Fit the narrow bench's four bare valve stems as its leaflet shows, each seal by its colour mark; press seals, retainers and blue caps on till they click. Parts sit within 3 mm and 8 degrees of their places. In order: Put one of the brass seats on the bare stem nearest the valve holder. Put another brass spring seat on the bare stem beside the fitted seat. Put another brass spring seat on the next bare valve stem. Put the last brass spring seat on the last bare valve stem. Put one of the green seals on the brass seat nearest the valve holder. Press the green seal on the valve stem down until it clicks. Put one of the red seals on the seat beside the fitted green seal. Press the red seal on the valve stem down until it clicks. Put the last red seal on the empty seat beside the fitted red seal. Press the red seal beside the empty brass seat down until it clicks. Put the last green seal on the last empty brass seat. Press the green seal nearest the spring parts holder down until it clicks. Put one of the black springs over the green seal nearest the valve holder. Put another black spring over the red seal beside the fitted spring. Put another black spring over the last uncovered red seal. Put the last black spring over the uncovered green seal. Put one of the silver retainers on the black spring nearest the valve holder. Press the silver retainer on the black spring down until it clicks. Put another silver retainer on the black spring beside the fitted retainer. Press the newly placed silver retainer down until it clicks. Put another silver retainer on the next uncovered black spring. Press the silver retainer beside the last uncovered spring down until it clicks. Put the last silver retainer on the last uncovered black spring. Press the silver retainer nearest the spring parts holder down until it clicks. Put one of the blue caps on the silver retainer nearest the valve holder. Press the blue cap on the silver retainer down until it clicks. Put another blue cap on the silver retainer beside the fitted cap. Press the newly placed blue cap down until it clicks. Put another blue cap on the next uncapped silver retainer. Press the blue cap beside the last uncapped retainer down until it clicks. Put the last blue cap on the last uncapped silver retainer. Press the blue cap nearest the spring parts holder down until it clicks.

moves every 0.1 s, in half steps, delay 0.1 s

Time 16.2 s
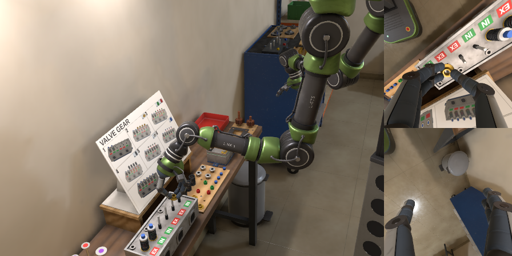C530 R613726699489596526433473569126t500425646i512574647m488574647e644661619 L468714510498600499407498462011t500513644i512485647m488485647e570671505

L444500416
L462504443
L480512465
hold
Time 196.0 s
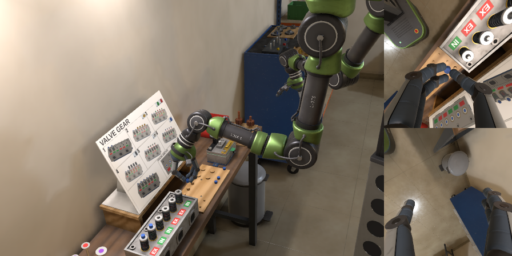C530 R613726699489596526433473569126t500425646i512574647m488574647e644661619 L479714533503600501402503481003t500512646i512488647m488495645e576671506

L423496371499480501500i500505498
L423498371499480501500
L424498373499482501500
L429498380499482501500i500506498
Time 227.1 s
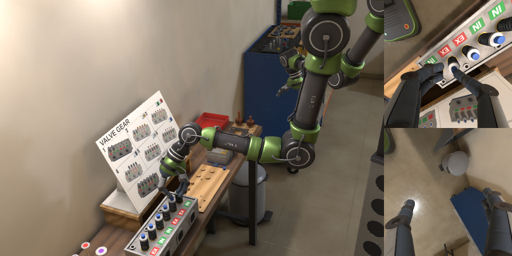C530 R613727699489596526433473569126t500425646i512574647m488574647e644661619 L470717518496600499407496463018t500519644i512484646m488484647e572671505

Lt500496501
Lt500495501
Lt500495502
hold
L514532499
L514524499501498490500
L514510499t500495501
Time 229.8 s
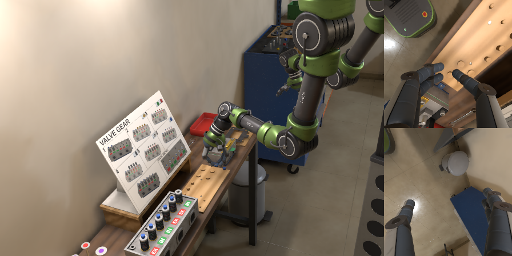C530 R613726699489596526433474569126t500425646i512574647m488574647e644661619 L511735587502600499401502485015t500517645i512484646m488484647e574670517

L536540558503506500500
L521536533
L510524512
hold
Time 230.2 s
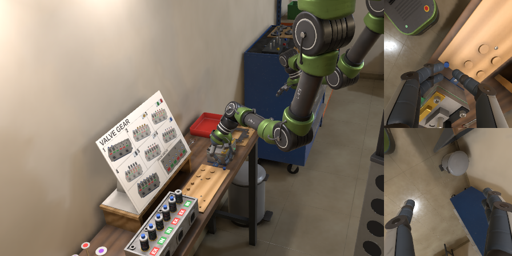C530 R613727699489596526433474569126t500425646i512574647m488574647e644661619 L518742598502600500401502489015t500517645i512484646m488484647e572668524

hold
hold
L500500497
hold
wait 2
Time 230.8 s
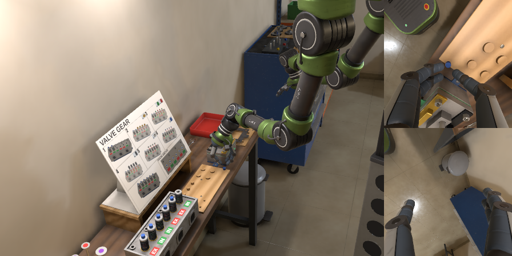C530 R613727699489596526433474569126t500425646i512574647m488574647e644661619 L519743599502600500401502489015t500517645i512484646m488484647e572668525

hold
L498498496
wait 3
L500506497
L501512499
L501522499
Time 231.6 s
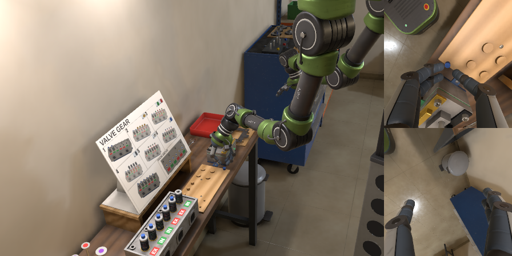C530 R613727699489596526433474569126t500425646i512574647m488574647e644661619 L518744599502600500401502489015t500517645i512484646m488484647e572668525

L501530499
L501530496
L500524497
L500516497
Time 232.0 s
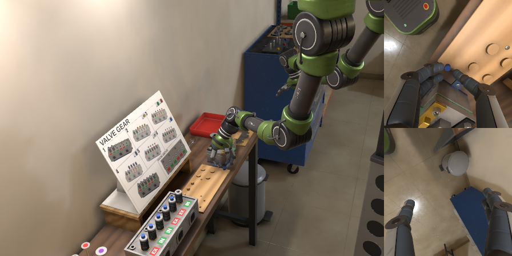C530 R613727699489596526433474569126t500425646i512574647m488574647e644661619 L518748599502600500401502489015t500517645i512484646m488484647e572668526

L500508497500500500500
hold
hold
hold
Lt500496500i500505500m500505500
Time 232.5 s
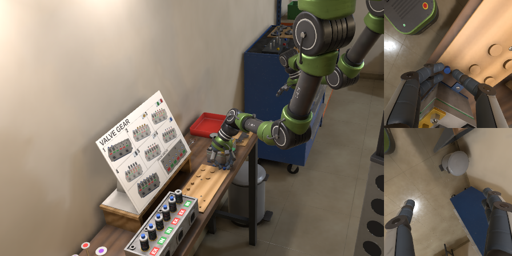C530 R613727699489596526433473569126t500425646i512574647m488574647e644661619 L518749599502600500401502489015t500516645i512484646m488484647e572668526

hold
Lm500505500
Lt500496500i500505500m500505500
Lt500501500i500501500m500505500
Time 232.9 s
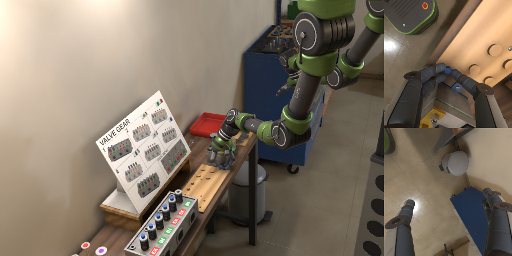C530 R613727699489596526433474569126t500425646i512574647m488574647e644661619 L518749599502600500401502489008t500514645i512488647m488489647e572668526

Lt500501500m500505500
L503502497t500499500i500502499m500501500
Lt500496499i500504499m500501499
Lt500494498i500505498m500502498
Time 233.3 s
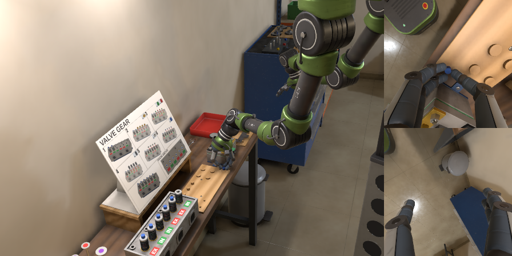C530 R613727699489596526433473569126t500425646i512574647m488574647e644661619 L518749599502600500401502489006t500514645i512489647m488493647e572668526

hold
L503494497i500505498
L501484496
L491470483500498500500t500497499
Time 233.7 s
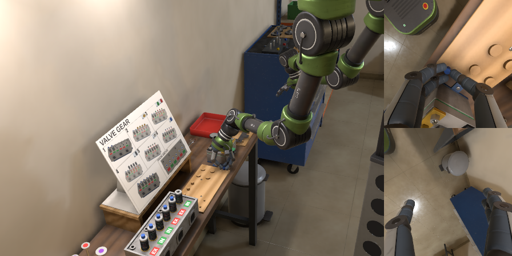C530 R613727699489596526433474569126t500425646i512574647m488574647e644661619 L518749598502600500401502489003t500512645i512489647m488495645e572668526

L476462461500496500500t500499500i500504499m500499501
L458456434500494500500
L441452408501490499500
L430446390500488497500
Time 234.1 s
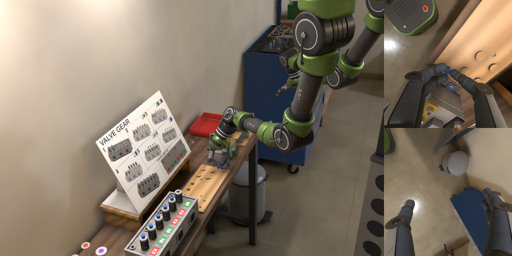C530 R613727699489596526433474570126t500425646i512574647m488574647e644661619 L514744593502600500401502487004t500513645i512489647m488494646e572669522

L423444380500486497500
L421444376499486499500
L420442374500486500500
L420442374500486500500t500497499
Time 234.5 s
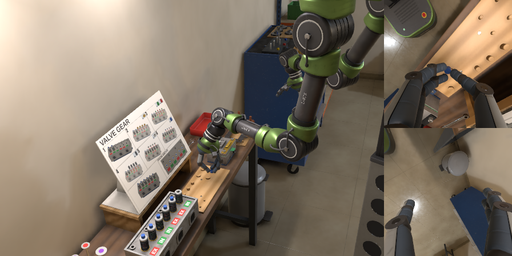C530 R613726699489596526433474569126t500425646i512574647m488574647e644661619 L502735575504600501402504480004t500513645i512489647m488494646e574670514

L420442374500486500500t500496499m500501500
L420444374497486500500i500505498m500501499
L420444374497486500500
L421444376499486499500t500498499
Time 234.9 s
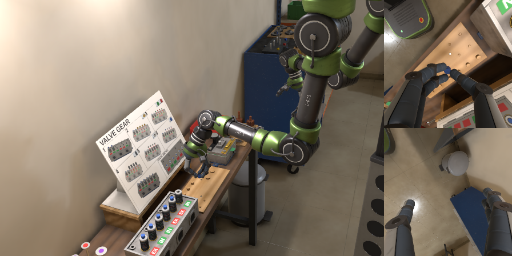C530 R613726699489596526433473569126t500425646i512574647m488574647e644661619 L490727556504600501404505473003t500512645i512489647m488495645e575671509

L421442376499486499500t500497499
L426446383500488500500
L434452395499488501500t500498499i500504499m500499501
L447466416499490501500
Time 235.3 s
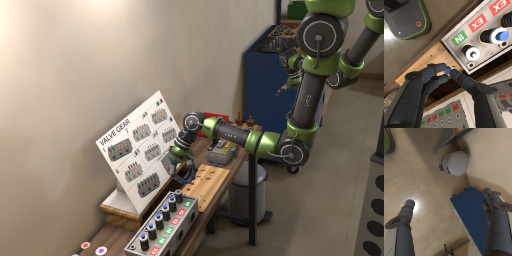C530 R613726699489596526433474569126t500425646i512574647m488574647e644661619 L478718537505600501406505466003t500512645i512489647m488495645e571671508

L464484442
L480498465
hold
hold
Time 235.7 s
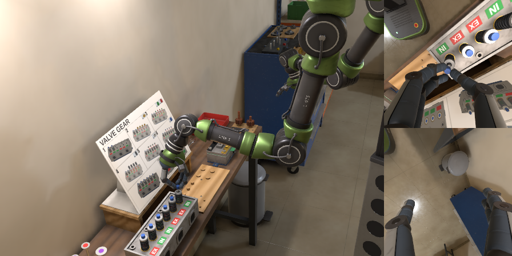C530 R613726699489596526433473569126t500425646i512574647m488574647e644661619 L472716528505600501407505463004t500512645i512489647m488494646e567670508

hold
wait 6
L503504497500500494500
L503508497501500493500
L503508497501500493500
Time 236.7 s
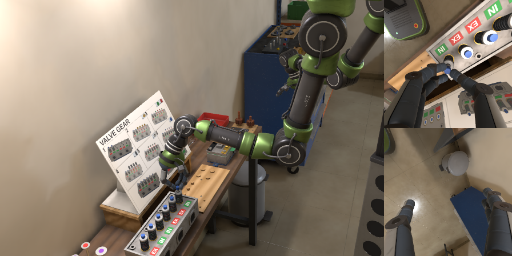C530 R613726699489596526433474569126t500425646i512574647m488574647e644661619 L472716528506600501407506462004t500512645i512489647m488494646e567670508

hold
hold
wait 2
L500502497
L500504497
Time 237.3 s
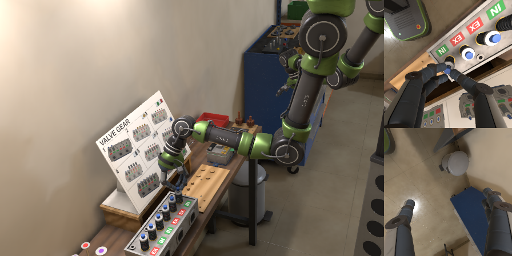C530 R613726699489596526433474569126t500425646i512574647m488574647e644661619 L472717528508600501408508462004t500512645i512489647m488494646e566670508

L500508497
L503508497
L503506497
hold
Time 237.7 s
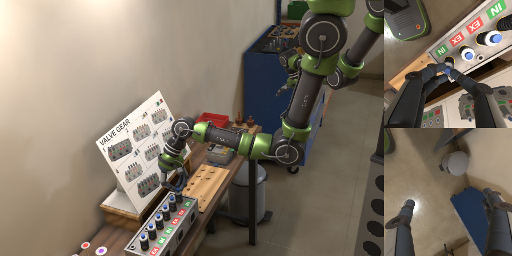C530 R613726699489596526433474569126t500425646i512574647m488574647e644661619 L472718527508600501408508462004t500512645i512489647m488494646e566670508

hold
hold
hold
Lt500499500i500502499
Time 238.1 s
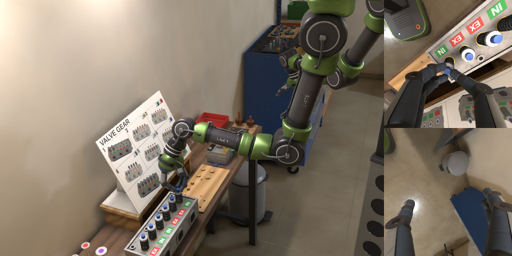C530 R613726699489596526433474569126t500425646i512574647m488574647e644661619 L472718527508600501408508462004t500512645i512489647m488494646e566670508

Lt500501500i500499500
Lt500502500i500498500m500498500
Lt500503500i500497500m500497500
Lt500504500i500496500m500495500
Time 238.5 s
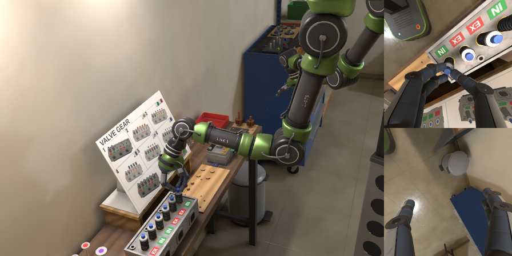C530 R613726699489596526433474569126t500425646i512574647m488574647e644661619 L472719527508600501408508462005t500513645i512488647m488494646e566670508

Li500496500m500493500
Lm500493500
Lm500495501
L501494499m500497501
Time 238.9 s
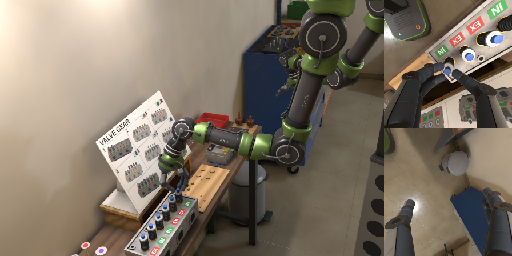C530 R613726699489596526433474569126t500425646i512574647m488574647e644661619 L472719527508600501408508462014t500517645i512484647m488487646e566670508

L501488499i500500499
L510484501500500503500
L523484505499500510500
L531490507498500514500
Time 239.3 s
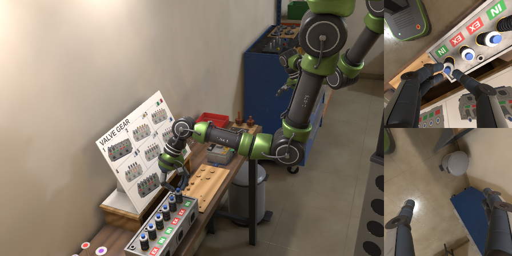C530 R613726699489596526433474569126t500425646i512574647m488574647e644661619 L472717527508600501408508462016t500517645i512484647m488485647e566670508

L533500506498500514500
L526512505
L517522502
L511530500499500501500t500497500
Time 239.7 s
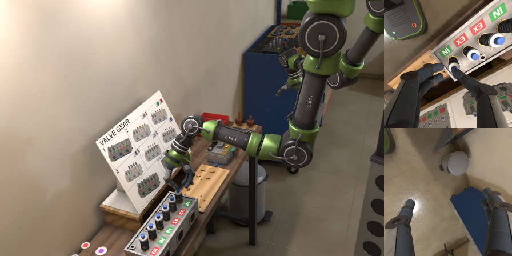C530 R613726699489596526433473569126t500425646i512574647m488574647e644661619 L476716528501600500407501462018t500519645i512484646m488485647e573671506

L508536500
L510538498t500496500
Lt500496501
Lt500496501
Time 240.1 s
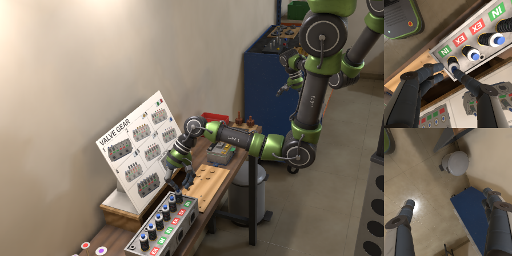C530 R613726699489596526433473569126t500425646i512574647m488574647e644661619 L475717528497600499407497462018t500519645i512484646m488485647e574671506

Lt500496501
Lt500495501
hold
Lt500495502
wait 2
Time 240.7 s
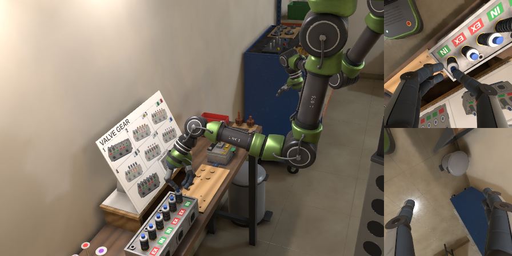C530 R613727699489596526433473569126t500425646i512574647m488574647e644661619 L475717528496600499407496462016t500518645i512484646m488485647e574671506

L514530499
L514522499
L513510501
L508498500
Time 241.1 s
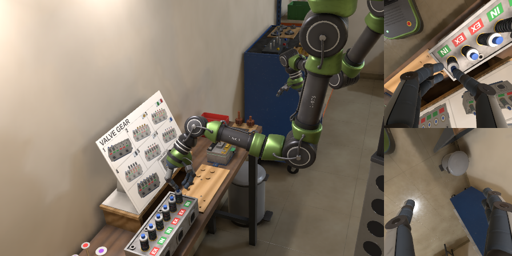C530 R613727699489596526433473569126t500425646i512574647m488574647e644661619 L475717528496600499407496462017t500518647i512484646m488485647e574671506

L499492499t500494499
L484488496
L479488497t500493498
L477486495t500495498
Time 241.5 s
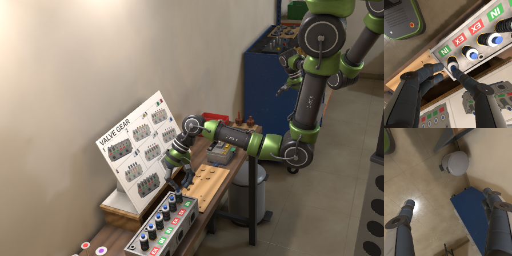C530 R613726699489596526433474569126t500425646i512574647m488574647e644661619 L475716528499600499407499462014t500516647i512484646m488485647e573671506

Lt500501499
Lt500504499
L497498497t500504500
Lt500503500
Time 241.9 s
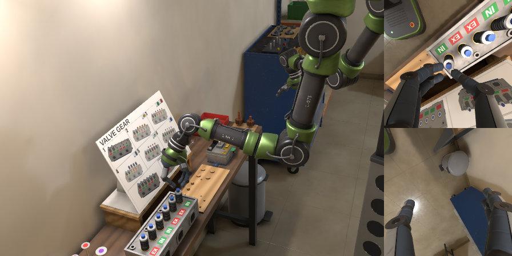C530 R613726699489596526433473570126t500425646i512574647m488574647e644661619 L472714528500600499407500462014t500515645i512484646m488485647e570671507

hold
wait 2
L501488499t500509500i500492500m500491500
L504476498t500517500i500483500m500482500
L514454494t500524500i500476500m500475500
